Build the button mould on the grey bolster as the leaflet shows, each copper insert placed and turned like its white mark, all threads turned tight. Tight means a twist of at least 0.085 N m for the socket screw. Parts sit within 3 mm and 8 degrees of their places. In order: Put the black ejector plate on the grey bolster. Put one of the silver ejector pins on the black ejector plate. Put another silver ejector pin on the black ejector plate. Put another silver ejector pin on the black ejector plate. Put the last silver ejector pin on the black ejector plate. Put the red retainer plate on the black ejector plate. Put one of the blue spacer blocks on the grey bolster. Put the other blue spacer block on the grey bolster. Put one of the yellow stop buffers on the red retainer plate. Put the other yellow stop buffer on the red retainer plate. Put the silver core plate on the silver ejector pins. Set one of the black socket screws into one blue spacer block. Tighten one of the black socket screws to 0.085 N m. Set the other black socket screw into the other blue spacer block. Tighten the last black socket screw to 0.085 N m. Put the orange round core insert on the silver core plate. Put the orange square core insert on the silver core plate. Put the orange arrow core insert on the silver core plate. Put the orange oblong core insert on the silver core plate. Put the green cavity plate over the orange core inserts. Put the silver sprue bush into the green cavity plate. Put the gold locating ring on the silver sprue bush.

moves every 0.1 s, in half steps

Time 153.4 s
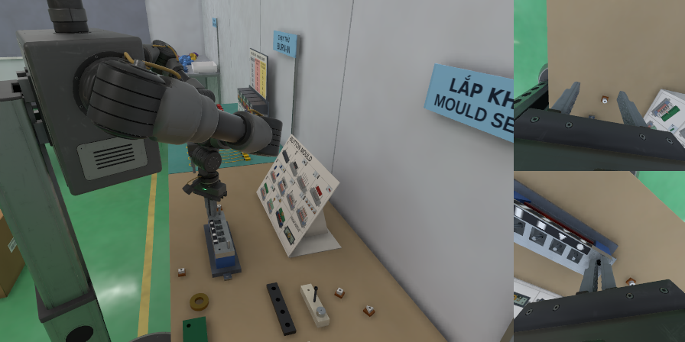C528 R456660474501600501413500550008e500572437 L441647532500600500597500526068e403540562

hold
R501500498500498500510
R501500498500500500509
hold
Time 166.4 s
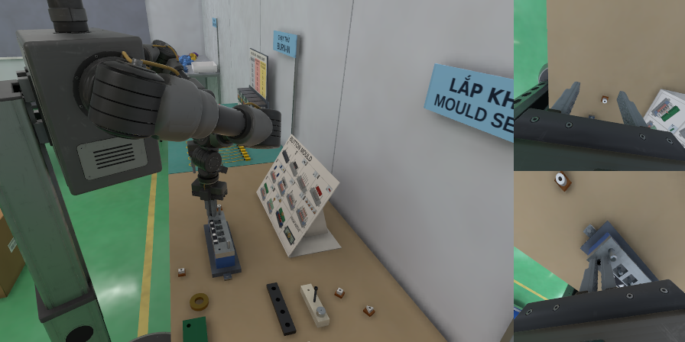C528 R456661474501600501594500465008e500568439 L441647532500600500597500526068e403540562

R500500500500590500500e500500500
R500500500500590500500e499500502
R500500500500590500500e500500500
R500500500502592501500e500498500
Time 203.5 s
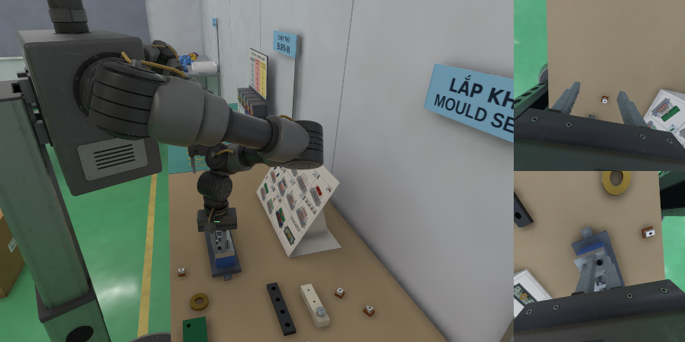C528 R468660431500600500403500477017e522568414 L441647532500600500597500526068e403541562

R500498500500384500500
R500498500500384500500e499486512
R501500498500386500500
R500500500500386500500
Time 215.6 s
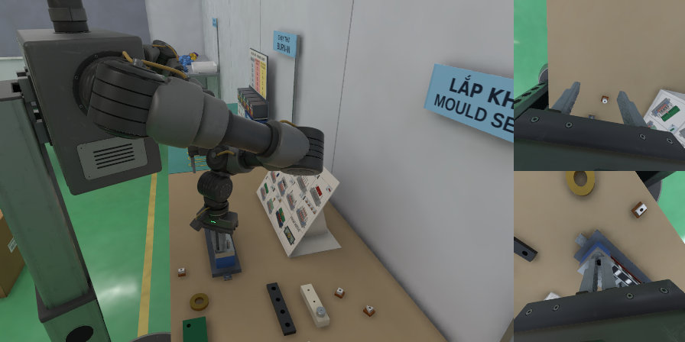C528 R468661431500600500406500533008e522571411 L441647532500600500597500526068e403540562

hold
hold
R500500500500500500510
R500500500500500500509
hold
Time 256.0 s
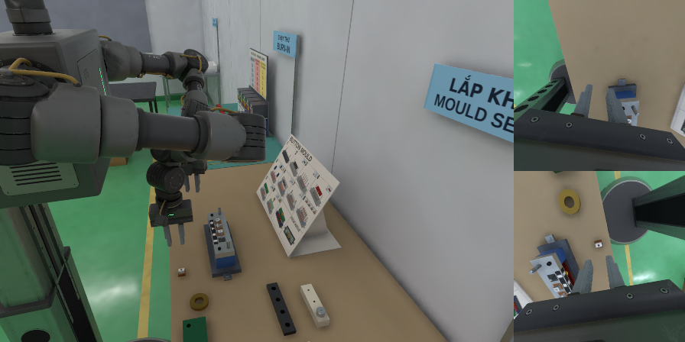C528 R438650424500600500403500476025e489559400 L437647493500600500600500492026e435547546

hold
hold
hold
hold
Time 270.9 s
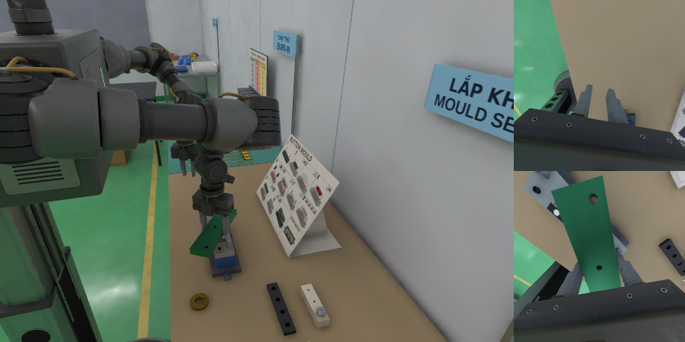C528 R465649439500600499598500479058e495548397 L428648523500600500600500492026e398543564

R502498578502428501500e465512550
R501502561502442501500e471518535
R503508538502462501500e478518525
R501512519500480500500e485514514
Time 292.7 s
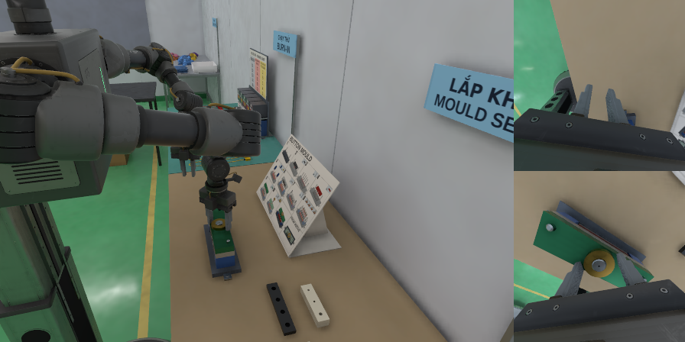C528 R466656453500600500587500450062e487558404 L428648523500600500600500492026e398543564

hold
R498492499
R498480499
R501472488
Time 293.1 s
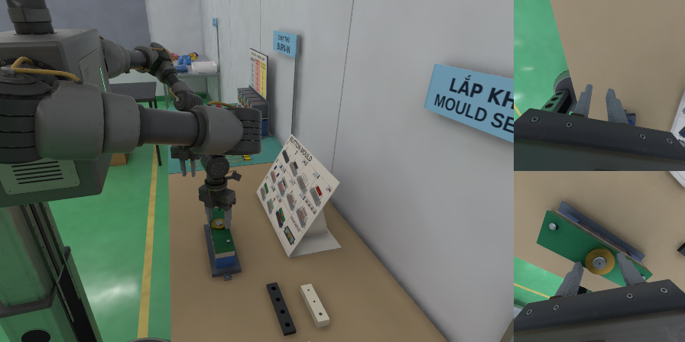C528 R465654453500600500587500450062e487557404 L428648523500600500600500492026e398543564

R503474468
R505482439
R508490409
R513494385
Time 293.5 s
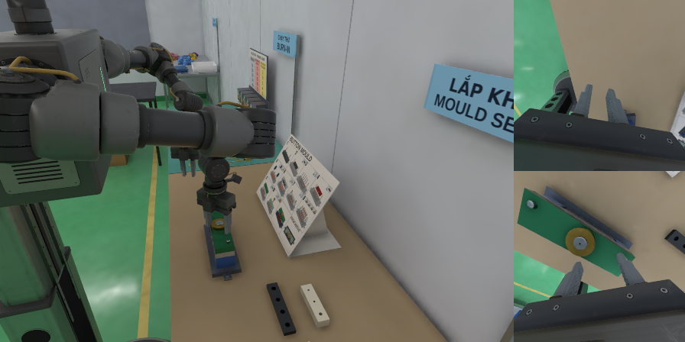C528 R467650439500600500587500450062e494554395 L428648523500600500600500492026e398543564

R512496372
R510496374
R510496372e538490397
R510496374
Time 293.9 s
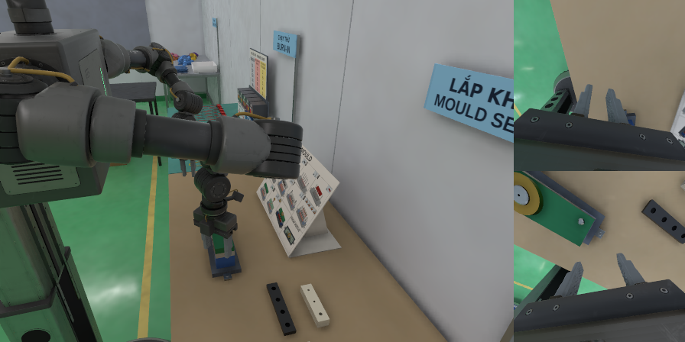C528 R470649412500600500587500450062e504554373 L428648523500600500600500492026e398543564

R510496374
R512496374
R511496376
R510496388
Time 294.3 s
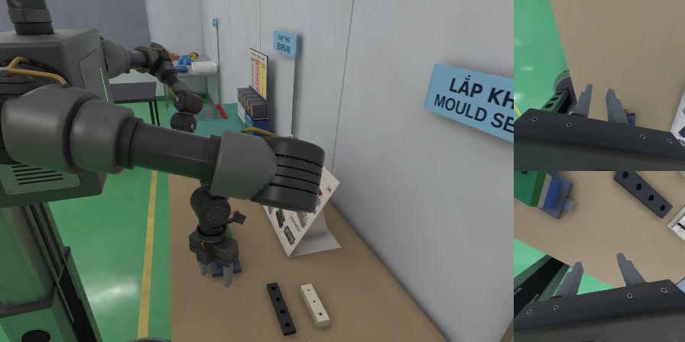C528 R472648386500600500587500450062e508552348 L428648523500600500600500492026e398543564

R508496407
R506496431e493488425
R503498455e493492452
R502500478e497494476
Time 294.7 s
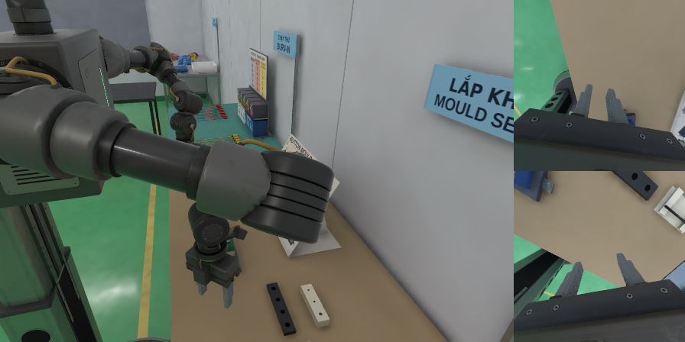C528 R473648373500600500587500450062e507550331 L428648523500600500600500492026e398543564

Re499498489
hold
hold
hold
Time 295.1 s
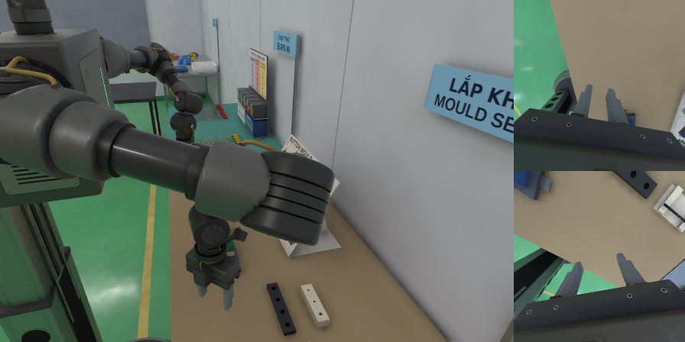C528 R473648373500600500587500450062e507550330 L428648523500600500600500492026e398543564

hold
hold
hold
hold
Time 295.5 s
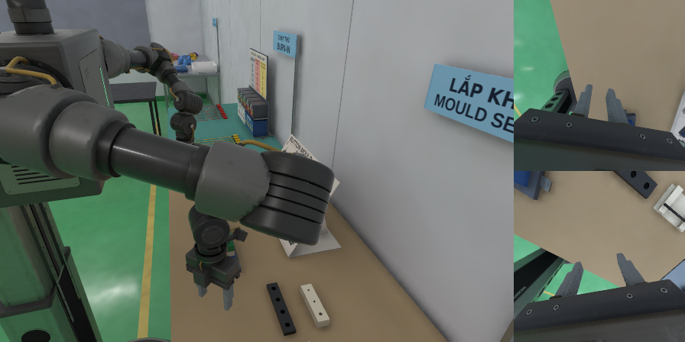C528 R473648373500600500587500450062e507550330 L428648523500600500600500492026e398543564

done
